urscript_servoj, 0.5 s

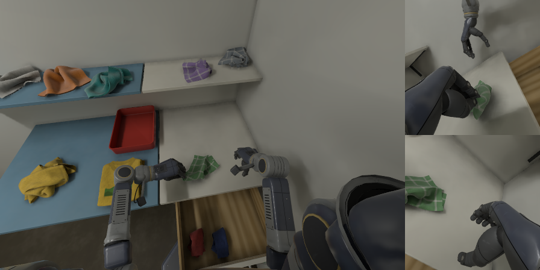R joints 12 -12 0 120 9 -71 -15, 388 -237 869, 0 0 -100, 100 4 0, 70, tips 15 5 124, 21 89 125, 4 90 125, -12 90 122, -28 93 108. L joints -1 2 5 85 67 -83 -90, 397 22 838, 9 -49 -86, -15 85 -50, 0, tips 13 -46 121, 22 -49 125, 4 -46 125, -13 -47 122, -28 -49 109. Torso joints 636. Base. Head -10 52. Camera 111 -18 1490, 60 -10 -79, -17 -98 0
servoj([0.2150, -0.2177, 0.0059, 2.0960, 0.1625, -1.2478, -0.2584]) # right
rq_move(70) # right
set_thumb([0.015, 0.005, 0.124]) # right
set_index([0.021, 0.089, 0.125]) # right
set_middle([0.004, 0.090, 0.125]) # right
set_ring([-0.012, 0.090, 0.122]) # right
set_little([-0.028, 0.093, 0.108]) # right
servoj([-0.0183, 0.0402, 0.0797, 1.4801, 1.1763, -1.4429, -1.5757]) # left
rq_move(255) # left
set_thumb([0.013, -0.046, 0.121]) # left
set_index([0.022, -0.049, 0.125]) # left
set_middle([0.004, -0.046, 0.125]) # left
set_ring([-0.013, -0.047, 0.122]) # left
set_little([-0.028, -0.049, 0.109]) # left
set_torso([0.636])
set_base([0.000, 0.000, 0.0000])
set_head([-0.1741, 0.9064])

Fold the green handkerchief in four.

servoj([0.1553, -0.0600, -0.0309, 1.9640, 0.2623, -1.3090, -0.4253]) # right
rq_move(179) # right
set_thumb([0.015, 0.025, 0.124]) # right
set_index([0.021, 0.068, 0.125]) # right
set_middle([0.004, 0.067, 0.125]) # right
set_ring([-0.012, 0.068, 0.122]) # right
set_little([-0.028, 0.073, 0.109]) # right
set_thumb([0.020, -0.077, 0.102]) # left
set_index([0.018, -0.025, 0.112]) # left
set_middle([0.005, -0.036, 0.119]) # left
set_little([-0.027, -0.049, 0.109]) # left
set_base([0.000, 0.000, 0.0001])
